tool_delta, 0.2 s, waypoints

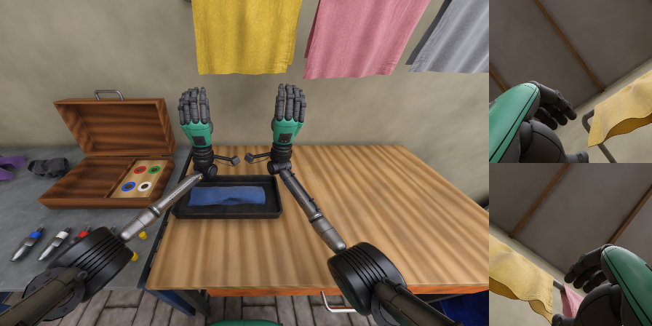R 101 156 465, 0 -71 70, 0 -70 -71, 43, tips 15 18 124, 21 75 126, 4 76 125, -12 76 122, -28 79 109. L -115 164 464, 1 -70 71, 0 71 70, 43, tips 15 -18 124, 21 -75 126, 4 -76 125, -13 -77 121, -28 -78 110. Base. Head 0 34. Camera 1310, 0 66 75, 100 0 0

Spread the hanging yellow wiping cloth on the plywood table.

R500500506500500500496t500501500i500499500m500499500r500495500l500496500 L500500506500500500491t500496500i500504500m500505500r500505500l500503500 B500500500
